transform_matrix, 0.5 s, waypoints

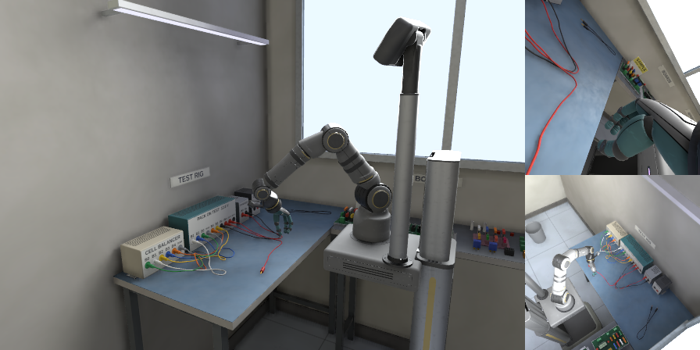R 370 105 116, -12 5 -99, -26 -97 -2, 19, tips 13 23 104, 18 55 105, 4 55 105. Base. Camera -205 1209 625, 50 -84 -22, -86 -51 -2
matrix: 0.959 -0.256 -0.124 0.370 -0.251 -0.966 0.053 0.105 -0.133 -0.020 -0.991 0.116; gripper: 0.019; thumb: 0.013 0.023 0.104; index: 0.018 0.055 0.105; middle: 0.004 0.055 0.105
base: 0.000 0.000 0.000

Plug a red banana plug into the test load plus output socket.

matrix: 0.912 0.336 -0.236 0.385 0.332 -0.942 -0.056 0.127 -0.242 -0.027 -0.970 0.119; gripper: 0.020
